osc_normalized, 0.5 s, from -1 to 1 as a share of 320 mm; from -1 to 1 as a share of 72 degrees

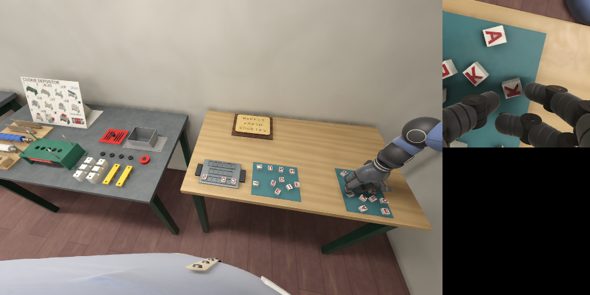R 682 -410 55, -1 1 -100, -32 95 1, 12, tips 0 -30 177, 15 18 178, -15 -11 160. Base. Camera 129 18 797, 60 22 -77, 34 -94 -1

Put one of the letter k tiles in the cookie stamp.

[0.005, 0.003, -0.079, 0.001, 0.001, -0.006, 0.84, 0.000, 0.000, 0.000, 0.000, 0.000, 0.000, 0.000, 0.000, 0.000, 0.000, 0.000, 0.000]
